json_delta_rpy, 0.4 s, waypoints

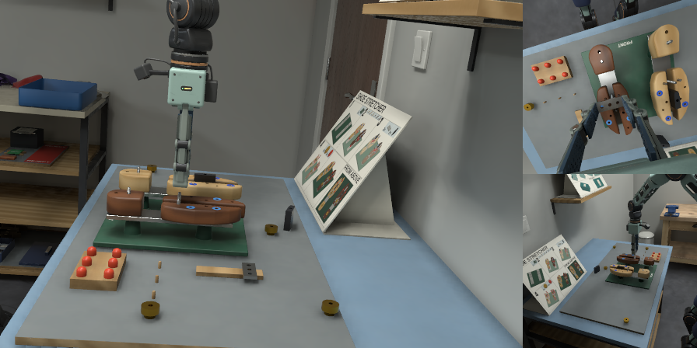R 507 -99 950, 0 0 -100, 0 100 0, 52. Base. Camera 544 -1156 1229, 10 96 -25, 99 -7 10

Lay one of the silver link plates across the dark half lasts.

{"arm": {"position": {"x": -2.2, "y": 5.9, "z": -13.6}, "rotation": {"roll": 0.1, "pitch": 0.1, "yaw": 0.0}, "grip": 0.30}, "base": {"forward": 0.0, "left": 0.2, "turn_left": 0.0}}
